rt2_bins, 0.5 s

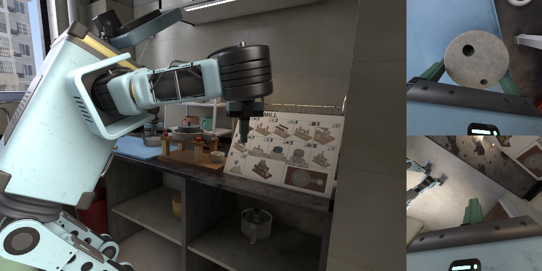R 433 -354 201, 1 -1 -100, 85 -52 1, 0. L 529 463 28, 0 0 -100, 92 -38 0, 110. Base. Camera -155 -873 363, 62 76 -19, 78 -63 1

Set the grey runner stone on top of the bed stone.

0 128 128 128 128 128 128 255 128 128 132 128 128 128 30 128 128 128
